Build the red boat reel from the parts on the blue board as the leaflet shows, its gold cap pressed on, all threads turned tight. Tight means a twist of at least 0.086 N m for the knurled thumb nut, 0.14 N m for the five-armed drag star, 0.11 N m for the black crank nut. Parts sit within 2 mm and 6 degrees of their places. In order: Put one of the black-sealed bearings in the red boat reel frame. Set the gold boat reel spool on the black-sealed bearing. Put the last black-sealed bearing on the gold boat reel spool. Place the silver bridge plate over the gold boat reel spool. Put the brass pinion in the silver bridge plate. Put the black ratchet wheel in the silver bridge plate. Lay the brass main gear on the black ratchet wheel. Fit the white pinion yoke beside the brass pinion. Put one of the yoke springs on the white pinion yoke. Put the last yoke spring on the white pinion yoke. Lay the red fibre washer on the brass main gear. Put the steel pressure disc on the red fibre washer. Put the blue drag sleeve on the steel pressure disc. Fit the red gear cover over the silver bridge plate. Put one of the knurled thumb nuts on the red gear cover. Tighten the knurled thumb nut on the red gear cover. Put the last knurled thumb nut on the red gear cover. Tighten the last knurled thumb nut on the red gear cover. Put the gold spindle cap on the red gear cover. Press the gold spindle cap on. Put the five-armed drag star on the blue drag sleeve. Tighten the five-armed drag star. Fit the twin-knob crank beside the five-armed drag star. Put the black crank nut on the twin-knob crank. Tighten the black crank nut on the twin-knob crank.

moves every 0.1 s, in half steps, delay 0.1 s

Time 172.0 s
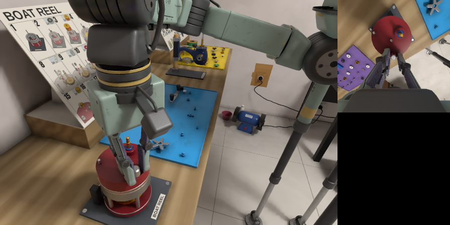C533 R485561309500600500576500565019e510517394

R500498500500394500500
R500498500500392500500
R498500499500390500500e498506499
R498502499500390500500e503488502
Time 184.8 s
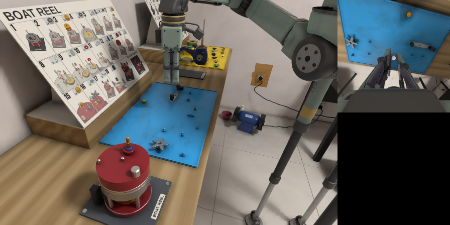C533 R500559395500600501512499599013e568512456

R461482403497488501500
R461482401497490501500
R459480400499490502500e413490438
R460480402499488502500e420492435
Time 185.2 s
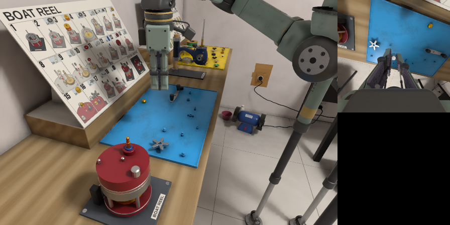C533 R491555373501600500503500600013e549507445

R461480403499488502500
R462480402500488500500
R462480402499488502500
R460482402499488502500
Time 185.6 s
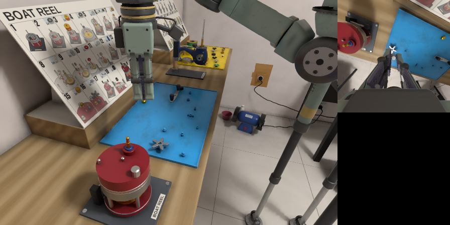C533 R482550349501600500493500600013e529504425

R459482404499488502500
R461484403499490502500
R461492403499490502500
R463522412499490502500
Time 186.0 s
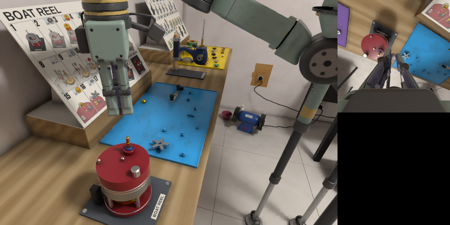C533 R474547331501600500486500599013e520503410

R467550421499490502500
R475554444499492502500
R485544466
R493524484499498502500
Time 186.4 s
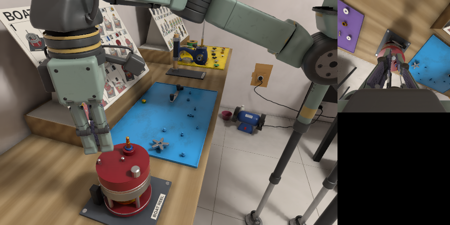C533 R468556315501600500480500598013e513508394

hold
hold
hold
R500504500
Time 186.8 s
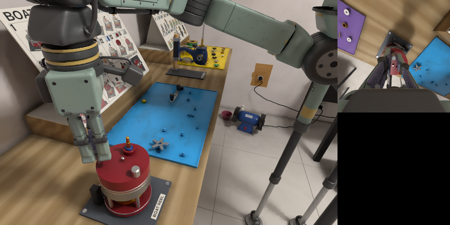C533 R468558314500600500479500598013e512509392

R500510500
R500512500
R500512500
R500510500
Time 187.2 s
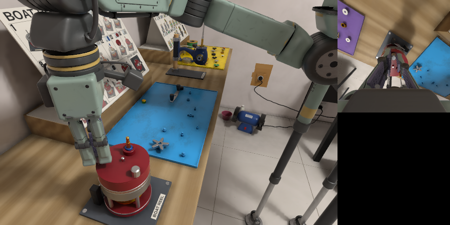C533 R468560314500600500479500598013e511510393

R500510500
hold
hold
R500502500500544500500
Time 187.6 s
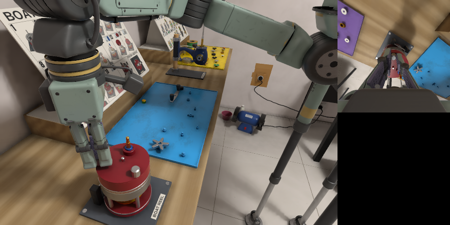C533 R468561314500600500479500598013e511511393

R500502500500588500500
R500502500500604500500
R500502500500606500500
R500502500500606500500e508474498
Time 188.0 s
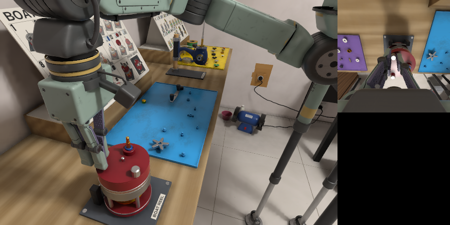C533 R468561314500600500539500592013e512508393

R500502500500606500500
R500502500500604500500e500502500
R500502500500608500500
R498502499500606500500
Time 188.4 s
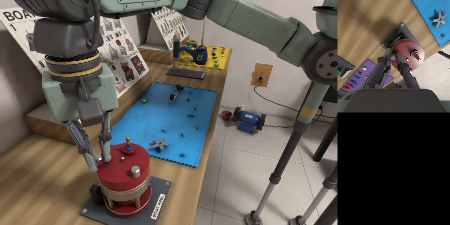C533 R468561314500600500593500537013e513505392

R498502499500604500500e499504502
R498502499500604500500
R498502499500606500500e501496498
R498502499500606500500e497508501
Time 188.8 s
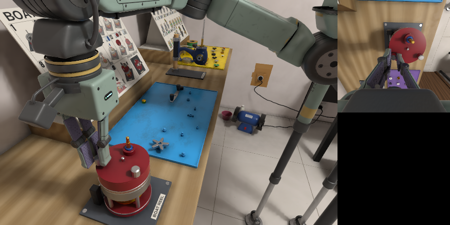C533 R468561314500600500592500461013e513505392

R498502499500608500500
R497502501500604500500e503494499
R497502501500604500500e499502502
R497502501500606500500e498508503
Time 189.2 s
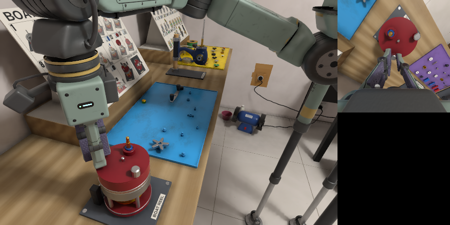C533 R468561314500600500528500404013e513505392

R497502501500608500500
R497502501500606500500e500502500
R499502502502604501500e498508503
R499502502500604500500
